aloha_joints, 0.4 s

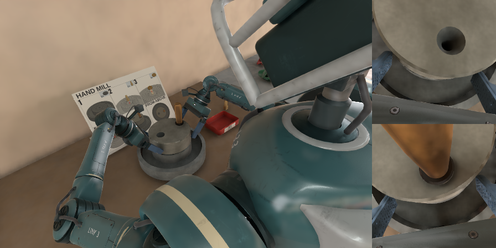R joints 45 33 -36 93 -100 86 -45, 510 -117 115, 7 61 -79, 99 -11 0, 110. L joints 58 23 -50 78 -94 84 -53, 527 38 115, -7 -60 -79, -100 10 2, 110. Torso joints 379. Base. Camera -28 276 624, 65 -48 -59, -62 -78 -6
[1.011, 0.402, -0.877, 1.362, -1.648, 1.469, -0.927, 1.00, 0.794, 0.578, -0.630, 1.617, -1.749, 1.501, -0.785, 1.00, 0.379, 0.000, 0.000, 0.000]

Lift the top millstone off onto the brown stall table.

[1.030, 0.386, -0.849, 1.404, -1.606, 1.462, -0.895, 1.00, 0.814, 0.548, -0.590, 1.654, -1.716, 1.511, -0.751, 1.00, 0.381, 0.000, 0.000, 0.000]
